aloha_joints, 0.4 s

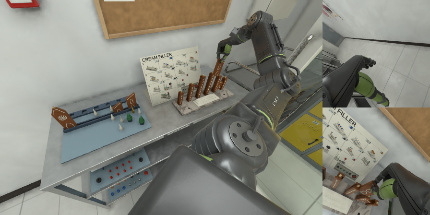R joints 106 105 -72 56 82 -80 -27, 215 -803 263, 1 -3 -100, 89 -45 2, 0, tips 15 37 124, 16 55 126, 7 45 63, -10 43 56, -22 42 51. L joints -23 62 70 134 67 -113 38, 268 482 256, 1 1 -100, -85 -53 -1, 96, tips 15 12 123, 21 -106 124, 4 -106 125, -13 -107 122, -28 -104 102. Torso joints 443. Base. Head -52 46. Camera 69 -65 565, 43 -55 -72, -79 -61 0
[-0.406, 1.076, 1.227, 2.346, 1.167, -1.973, 0.655, 1.00, 0.015, 0.012, 0.123, 0.021, -0.106, 0.124, 0.004, -0.106, 0.125, -0.013, -0.107, 0.122, -0.028, -0.104, 0.102, 1.856, 1.832, -1.252, 0.971, 1.431, -1.401, -0.467, 0.00, 0.015, 0.037, 0.124, 0.016, 0.055, 0.126, 0.007, 0.045, 0.063, -0.010, 0.043, 0.056, -0.022, 0.042, 0.051, 0.443, 0.000, 0.000, 0.000, -0.913, 0.798]

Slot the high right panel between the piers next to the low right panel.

[-0.406, 1.076, 1.227, 2.346, 1.167, -1.973, 0.655, 1.00, 0.015, 0.012, 0.123, 0.021, -0.106, 0.124, 0.004, -0.106, 0.125, -0.013, -0.107, 0.122, -0.028, -0.104, 0.102, 1.859, 1.847, -1.296, 0.983, 1.457, -1.368, -0.465, 0.00, 0.017, 0.045, 0.122, 0.017, 0.046, 0.122, 0.007, 0.045, 0.063, -0.010, 0.043, 0.056, -0.022, 0.042, 0.051, 0.443, 0.000, 0.000, 0.000, -0.912, 0.798]
